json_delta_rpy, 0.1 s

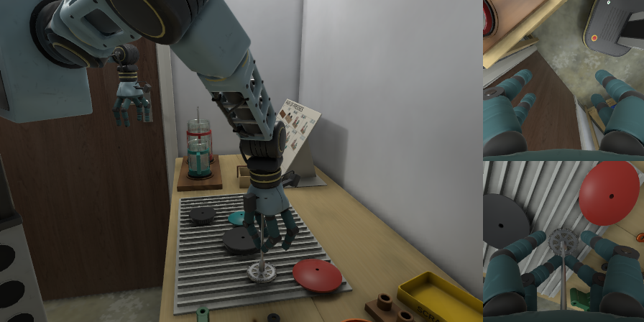R 268 -477 846, 8 -1 -100, -16 -99 0, 43, tips 19 -29 131, 19 30 131, -19 8 129, -19 -9 129. L 383 203 999, 0 0 -100, -97 -26 0, 80, tips 19 48 131, 19 -48 131, -19 -48 131, -19 48 131. Base. Camera -177 -793 1201, 71 62 -32, 66 -76 -1

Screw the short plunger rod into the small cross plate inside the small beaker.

{"right": {"position": {"x": -1.4, "y": -2.4, "z": 0.0}, "rotation": {"roll": 0.1, "pitch": 0.0, "yaw": -9.3}, "grip": 0.39}, "left": {"grip": 0.72}}
